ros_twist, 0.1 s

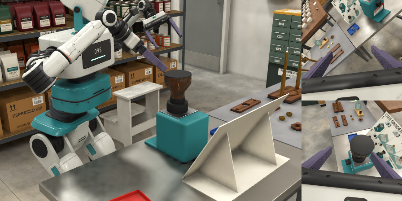R 482 -70 377, 42 61 -67, 76 -64 -11, 128. L 274 434 344, 72 -31 -62, -62 -67 -39, 128. Base. Camera 1128 -1237 729, -47 81 -36, 87 50 -1

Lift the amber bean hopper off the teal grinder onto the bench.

right_twist: {linear: {x: 0.060, y: -0.016, z: -0.024}, angular: {x: -0.15, y: -0.22, z: -0.53}}
right_gripper: {position: 0.128}
left_twist: {linear: {x: 0.000, y: 0.000, z: 0.000}, angular: {x: 0.00, y: 0.00, z: 0.00}}
left_gripper: {position: 0.128}
cmd_vel: {linear: {x: 0.000, y: 0.000}, angular: {z: 0.00}}
